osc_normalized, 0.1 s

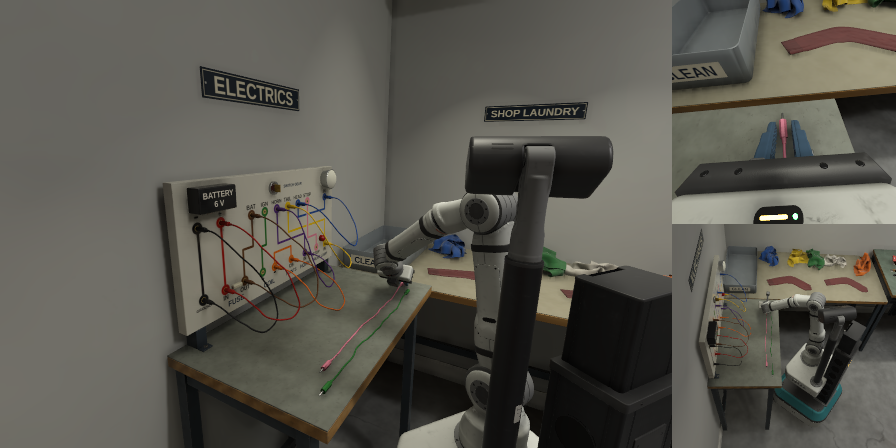R 539 -52 19, 48 -61 -63, -79 -62 0, 20. Base. Camera -420 597 492, 90 -37 -23, -38 -93 0

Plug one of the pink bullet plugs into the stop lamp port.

[0.000, -0.001, -0.006, 0.000, 0.000, 0.000, 0.63, 0.000, 0.000, 0.000]
